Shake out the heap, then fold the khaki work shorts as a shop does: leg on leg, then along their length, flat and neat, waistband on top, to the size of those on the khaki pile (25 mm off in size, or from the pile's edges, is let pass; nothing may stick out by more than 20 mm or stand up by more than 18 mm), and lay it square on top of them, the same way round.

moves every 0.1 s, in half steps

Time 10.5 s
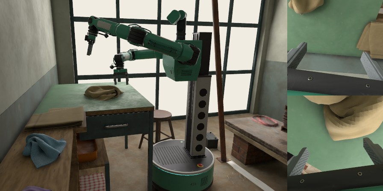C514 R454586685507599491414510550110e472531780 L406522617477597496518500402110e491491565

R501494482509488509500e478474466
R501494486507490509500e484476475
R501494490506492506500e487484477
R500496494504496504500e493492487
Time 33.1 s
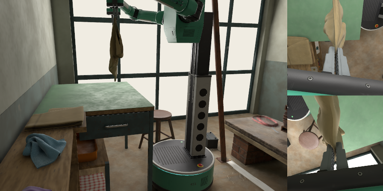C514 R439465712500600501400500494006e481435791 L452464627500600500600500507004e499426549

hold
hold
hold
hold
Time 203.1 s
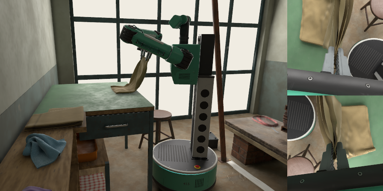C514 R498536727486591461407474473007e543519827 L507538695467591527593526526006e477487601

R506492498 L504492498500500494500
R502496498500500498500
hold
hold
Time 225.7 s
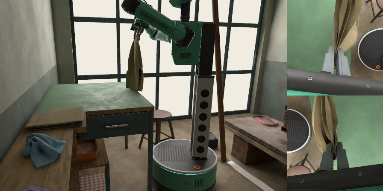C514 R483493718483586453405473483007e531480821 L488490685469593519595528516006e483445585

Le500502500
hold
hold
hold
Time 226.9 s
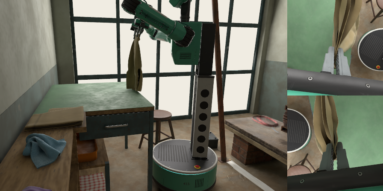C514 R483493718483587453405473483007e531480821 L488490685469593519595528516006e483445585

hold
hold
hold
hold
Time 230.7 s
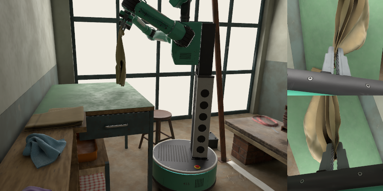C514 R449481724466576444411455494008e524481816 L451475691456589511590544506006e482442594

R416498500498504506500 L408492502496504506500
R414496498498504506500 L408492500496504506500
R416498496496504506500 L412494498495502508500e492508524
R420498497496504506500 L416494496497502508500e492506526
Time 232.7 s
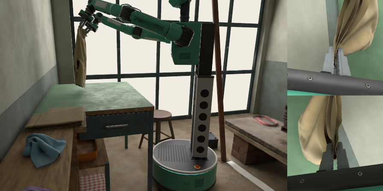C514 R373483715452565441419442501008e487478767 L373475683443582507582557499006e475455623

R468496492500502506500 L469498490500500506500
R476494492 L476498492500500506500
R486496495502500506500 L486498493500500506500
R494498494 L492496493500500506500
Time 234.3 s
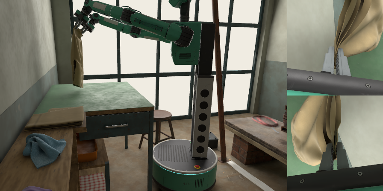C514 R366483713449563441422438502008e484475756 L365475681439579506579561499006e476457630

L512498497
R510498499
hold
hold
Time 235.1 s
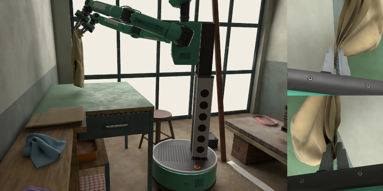C514 R367483713449563441421439502008e484476758 L367475681439579506579561499006e475457627

R539528493500498496500 L539526489502502498500
R551536491500498496500 L549536489
R555542490500498496500 L555540490502500496500
R553542491500498496500 L555540492
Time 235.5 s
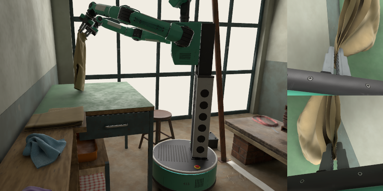C514 R376491712452565441420441501008e488483772 L375483680440580507580560499006e473458610

R551538493500498494500 L551538493500500494500
R547534493500498494500 L545536493500500494500
R542534495500500494500 L542534495501500492500
R542534495501500492500 L542534495503500492500
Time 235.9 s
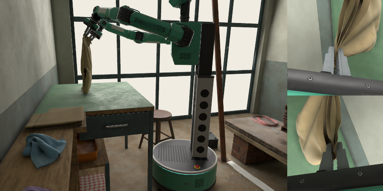C514 R385499711454567441417444500008e492489781 L385491678443582508582557500006e473460602

R544536495501498492500e512514525 L544534495503500492500
R544534495501498492500 L547534493500500494500
R546534497501500492500 L549536493500500494500
R549538493503498492500 L549538493501498492500
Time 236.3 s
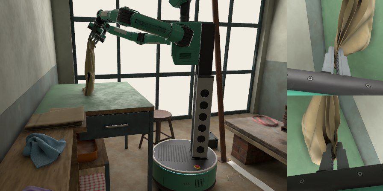C514 R394507710459570442414449500008e496492788 L394500678447585508585553500006e473462595

R549542491504498494500 L551542491503498492500
R551542489504496494500 L555546490505498492500
R553544487505496492500 L559550486507498492500
R555544486505496492500 L563550484507496492500
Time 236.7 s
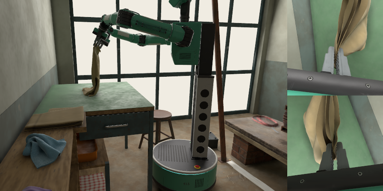C514 R402515709462573443412452497008e499496793 L403508676452587510587548503006e474466587

R557546484507496492500 L565552482507496492500
R559548486507496492500e511512515 L565554482507496492500e506518462
R559548488507496492500e513510515 L563554486505498492500e506520468
R559546490504496494500 L565554488504498494500
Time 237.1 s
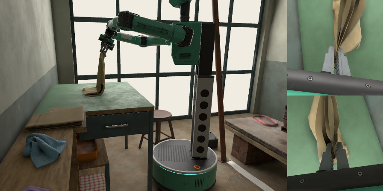C514 R415527706469578446410458492008e502499797 L418522673456589513590543507006e475470579

R557546492504496496500 L563554490504496496500
R555546492506496498500 L561552492506496498500
R555546494 L561552494506496500500
R554546496504496500500 L563554494506496500500
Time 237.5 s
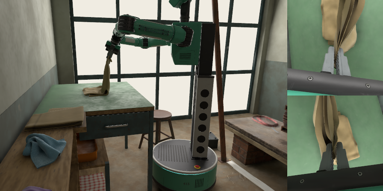C514 R427537704471580448409459489008e507503801 L431534671457589515590542511006e476476573

R556548498506496500500 L562552496
R556546498506496500500e517512515 L562554498504498500500
R556548498506496500500e517512515 L560554498506496500500
R556548500504496500500e519514515 L562554500506496500500
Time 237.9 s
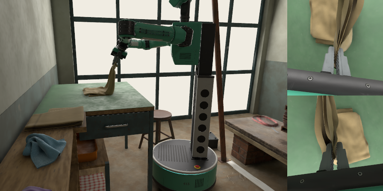C514 R438548704471582450410459484007e511506805 L444546671456588517590542515006e477482570

R558548502504496500500 L562556502506496500500
R560550506506496500500 L564556504
R562552506504498502500 L568558508504498502500e493540514
R566556508502498506500 L569560511504498506500
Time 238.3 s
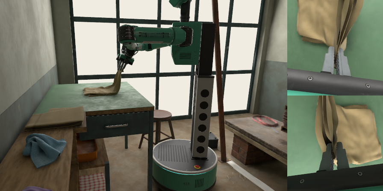C514 R450559705472583453411459481007e517510809 L457558672455587519589542518006e476490571

R571558511501498508500 L573564511501498508500
R575558513501498508500 L579566513501498508500
R575560513501496508500 L581568515501496508500
R575560513501496508500e547524523 L579566517501496508500e493568552
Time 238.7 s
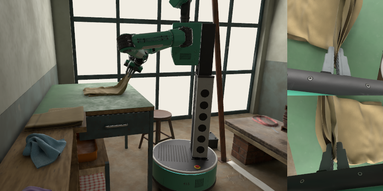C514 R465572708467582453414454479007e527516815 L473572675449584520586547520006e474504579

R571560513502498506500e547522519 L573564515501498508500e495566552
R565556512502498506500 L567560514501498508500e501566550
R555554512501498508500 L557556512501498508500
R546548509501498508500 L547552511501498508500
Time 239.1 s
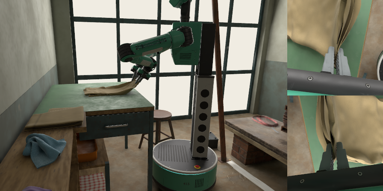C514 R478585711463581453417449477007e537522819 L487586678444580519582552522006e474518590

R538544506499498508500 L538548508499498508500
R532544506497498508500 L530544506499500508500e499518548
R526542506497500510500 L524542504497500508500e485482569
R522536503497500510500 L522536505497500510500e480466585
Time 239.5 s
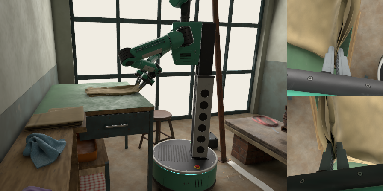C514 R484594712458577452421444477007e544527820 L493596680439577519579557522006e474523601

R516528501497500508500 L516528503497500510500e487470579
R510518501497500508500 L510518501497500508500e492476562
Le496484532
R504500498500500502500
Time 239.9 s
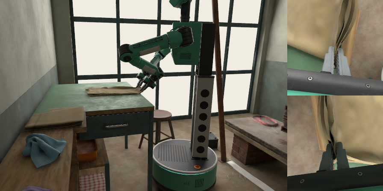C514 R486599713455574451424439479007e548530821 L495600681435574518576562521006e472518614

L502498496500500500500
hold
hold
hold
R500498498 L500500500
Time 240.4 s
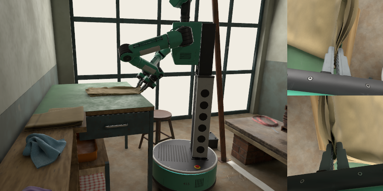C514 R486599713454574451424439478007e548530821 L495600681435574518576562521006e472518614

R496498498 L498500500
L498498500
hold
hold
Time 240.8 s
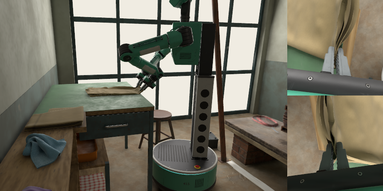C514 R485599713454574451424439478007e548530821 L495600681435574518576562521006e472517614

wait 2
Re498502502 Le498502500
hold
Re498508504 Le496506498
Re498512504 Le496508498
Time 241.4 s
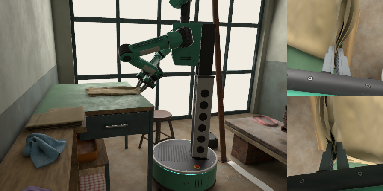C514 R485599713454574451424439478007e548531821 L495600681435574518576562521006e471518614

R502498498e498514506 L502496498e494510498
Re496514506 Le494510496
R500496498e496518506 Le494514496
Re496520506 L500498498500500502500e494514496
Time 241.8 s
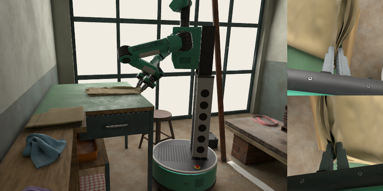C514 R486599713454574451424439478007e547535822 L495600681435574518576562521006e470521613

Re496520506 Le494514496
Re498522506 Le494514494
Re498522506 Le494512494
R500498498e496520506 Le496512494
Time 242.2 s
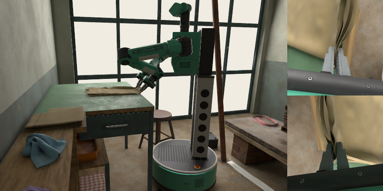C514 R486599713454574451424439478007e547539824 L495600681435574518576562521006e469524612

Re496520504 Le496512494
Re496520504 Le496512494
Re496520504 Le496512494
Re496520504 Le496512494
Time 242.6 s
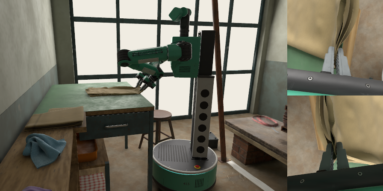C514 R486599713455574451424439478007e546543825 L495600681435574518576562521006e469527611

Re496520504 L500500496e498512494
R500500498e496522504 Le499512492
Re496522504 Le498514494
Re496520502 Le498512494
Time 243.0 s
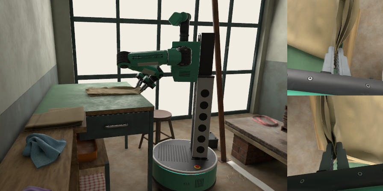C514 R485599713455574451424439478007e546548825 L494600681435574517576562521006e468529610

R502498498500502502500e496514502 L502500498e500508496
Re498508500 Le500506498
R502500498500500500500
hold
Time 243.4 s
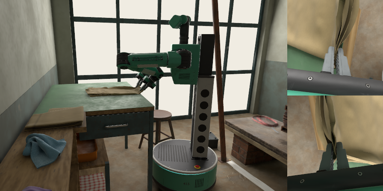C514 R486599713454574451424439479007e546550826 L495600681435574517575562521006e468531610

hold
R500500498
hold
hold
R502498498500500500526
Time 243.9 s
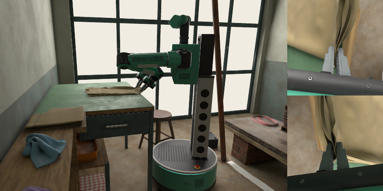C514 R485599713454574451424439479007e546550826 L495600681435574517576562521006e468531610

hold
hold
hold
hold
hold
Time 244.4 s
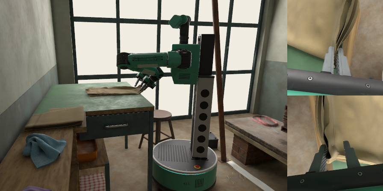C514 R485599713454574451424439479033e546550826 L495600681435574517576562521006e468531610

R502498502
R501496512
R500494526
R499490542
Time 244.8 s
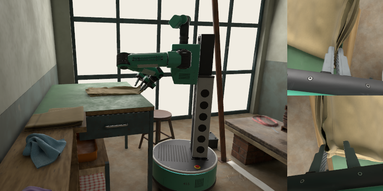C514 R485598717454574451424439479033e549548827 L495600681435574517576562521006e468531610

R499486552
R497484552
R493482544502504498487
R490476529505514488500
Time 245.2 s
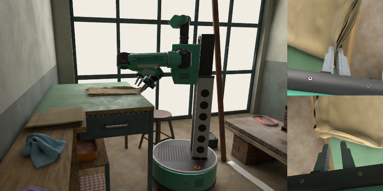C514 R484595728454575453422440480020e559541831 L495600681435574517575562521006e468531610

R487470517509524479500
R481462509512528475500
R476452504512528475500
R472448502512528475500
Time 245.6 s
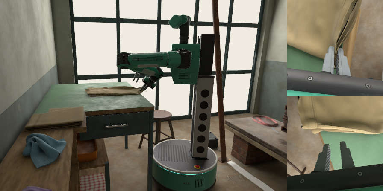C514 R480586730461586467410457493020e550539829 L494600681435574517575562521006e468531610

R468446500512528475500
R464448496510530475500
R462454494510530475500
R462468494512528475500e422474461
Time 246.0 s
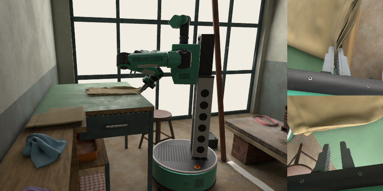C514 R472576730473594480404475511020e533535823 L495600681435574517575562521006e468531610

R458478493510528477480
R453488489501528484500
R445496484495530492500
R435502480490530497500
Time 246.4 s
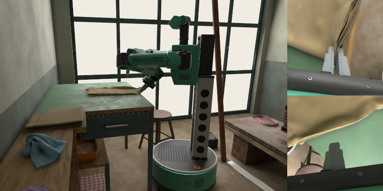C514 R461575727480597485406486531000e521533815 L495600681435574517575562521006e468531610

R423502475490530499500
R416502472490528499500
R412502470490528499500
R408502468490530499500e449506449
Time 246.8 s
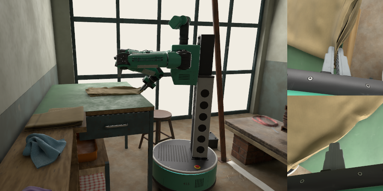C514 R443575722478596482415490551000e512535807 L494600681435574517575562521006e468531610

R406502468490530499500e449500447
R408502466490530499500
R410504468490530499500
R414502470488528499500
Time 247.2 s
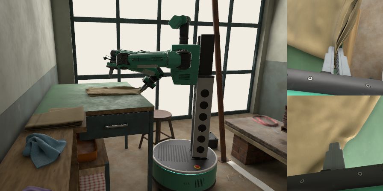C514 R423576715476595479428497569000e501535795 L494600681435574517575562521006e468531610

R420504473490528499500
R421508475494526504500 L502498500
R421514475498522506500
R419520475498520506500e462502431
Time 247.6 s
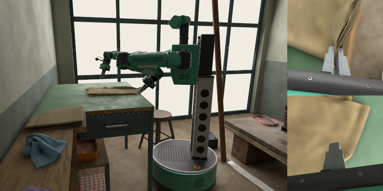C514 R406579709472594479441500581000e493537783 L495600681435574517576562521006e468531610

R417526475500518506500
R419528475500518506500
R421532475500520506500
R425532477500520506500
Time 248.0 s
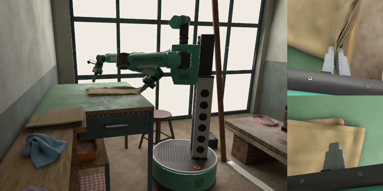C514 R389586704467593483453500588000e486539767 L494600681435574517576562521006e468531610

R431532479500520506500
R441528482499520508500
R453524485497520508500
R466516492498518506500
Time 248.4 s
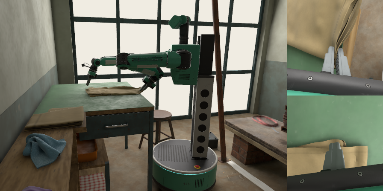C514 R377593700462591486467500594000e482541750 L494600681435574517576562521006e468531610

R480508497500516506500
R492502497500510504500
R500500500500504502500
R502498500
hold
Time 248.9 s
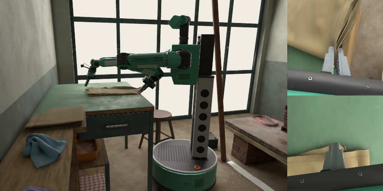C514 R375594700460591489473500596000e482541746 L495600681435574517576562521006e468531610

hold
R504494502506490500500
R504492506510478501500
R503490510512472503500
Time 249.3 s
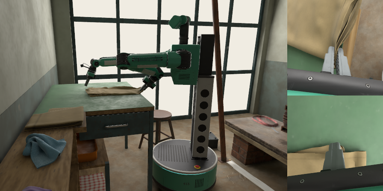C514 R375593701460591489463495593000e482541746 L494600681435574517576562521006e468531610

R503488514512472503500e500490502
R503484516512474501500e500486500
R503482520512474501500e500488500
R505484522512472501500
